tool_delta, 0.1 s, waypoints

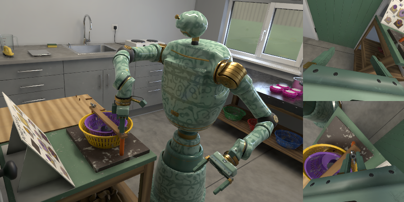R -80 517 870, 0 100 1, 9 0 -100, 17. L 280 643 730, -76 48 -43, -55 -13 82, 110. Base. Camera 677, 4 40 92, 100 -9 0

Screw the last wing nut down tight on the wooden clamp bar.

R500500501500500501491 L500500500499500500500 B500501500
